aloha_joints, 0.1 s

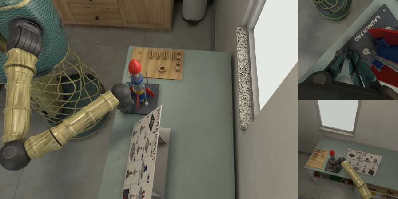R joints 125 97 49 126 -88 -84 -72, 476 -489 40, -3 16 -99, 98 21 0, 17. Torso joints 596. Base. Camera 577 -1100 1236, 2 47 -88, 99 -16 -6
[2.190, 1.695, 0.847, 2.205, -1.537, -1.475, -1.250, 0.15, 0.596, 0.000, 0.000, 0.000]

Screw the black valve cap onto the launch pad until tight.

[2.191, 1.706, 0.852, 2.213, -1.550, -1.470, -1.190, 0.12, 0.596, 0.000, 0.000, 0.000]
